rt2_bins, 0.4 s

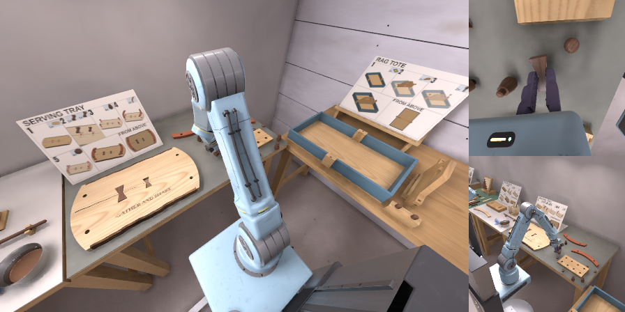R 489 -116 44, 5 -32 -95, -98 -18 1, 14. Base. Camera 3 138 616, 54 -39 -75, -58 -81 0

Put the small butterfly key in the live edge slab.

0 137 190 148 128 128 204 255 128 128 128
